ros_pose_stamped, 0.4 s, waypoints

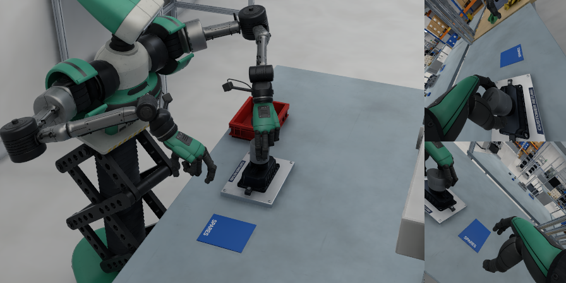R 519 -239 196, -1 0 -100, 92 40 -1, 70, tips 15 4 124, 24 90 126, 7 89 126, -10 40 66, -22 39 59. L 529 64 115, 1 2 -100, -65 76 1, 63, tips 15 -8 125, 23 -86 125, 6 -86 125, -10 -40 66, -21 -40 58. Base. Camera 1356 -1235 1151, -51 66 -55, 80 60 -2
right_pose: {position: {x: 0.5185, y: -0.2388, z: 0.1962}, orientation: {x: -0.550, y: -0.835, z: 0.003, w: 0.004}}
right_gripper: {position: 0.0701}
right_thumb: {thumb_x: 0.0149, thumb_y: 0.0042, thumb_z: 0.1245}
right_index: {index_x: 0.0242, index_y: 0.0896, index_z: 0.1257}
right_middle: {middle_x: 0.0067, middle_y: 0.0889, middle_z: 0.1255}
right_ring: {ring_x: -0.0101, ring_y: 0.0403, ring_z: 0.0656}
right_little: {little_x: -0.0217, little_y: 0.0387, little_z: 0.0593}
left_pose: {position: {x: 0.5289, y: 0.0645, z: 0.1152}, orientation: {x: -0.344, y: 0.939, z: 0.006, w: 0.005}}
left_gripper: {position: 0.0634}
left_thumb: {thumb_x: 0.0152, thumb_y: -0.0076, thumb_z: 0.1246}
left_index: {index_x: 0.0234, index_y: -0.0859, index_z: 0.1251}
left_middle: {middle_x: 0.0064, middle_y: -0.0861, middle_z: 0.1254}
left_ring: {ring_x: -0.0098, ring_y: -0.0401, ring_z: 0.0658}
left_little: {little_x: -0.0214, little_y: -0.0397, little_z: 0.0583}
base: {forward: 0.0000, left: 0.0000, turn_left: 0.000}

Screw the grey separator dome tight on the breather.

right_pose: {position: {x: 0.5185, y: -0.2389, z: 0.1963}, orientation: {x: -0.550, y: -0.835, z: 0.003, w: 0.004}}
right_gripper: {position: 0.0700}
right_thumb: {thumb_x: 0.0150, thumb_y: 0.0043, thumb_z: 0.1245}
right_index: {index_x: 0.0242, index_y: 0.0898, index_z: 0.1257}
right_middle: {middle_x: 0.0066, middle_y: 0.0891, middle_z: 0.1255}
right_ring: {ring_x: -0.0101, ring_y: 0.0402, ring_z: 0.0655}
right_little: {little_x: -0.0216, little_y: 0.0391, little_z: 0.0595}
left_pose: {position: {x: 0.5296, y: 0.0643, z: 0.1157}, orientation: {x: -0.673, y: 0.740, z: 0.007, w: 0.005}}
left_gripper: {position: 0.0636}
left_thumb: {thumb_x: 0.0150, thumb_y: -0.0074, thumb_z: 0.1247}
left_index: {index_x: 0.0235, index_y: -0.0862, index_z: 0.1251}
left_middle: {middle_x: 0.0064, middle_y: -0.0859, middle_z: 0.1253}
left_ring: {ring_x: -0.0098, ring_y: -0.0403, ring_z: 0.0658}
left_little: {little_x: -0.0212, little_y: -0.0387, little_z: 0.0595}
base: {forward: 0.0001, left: 0.0001, turn_left: 0.000}
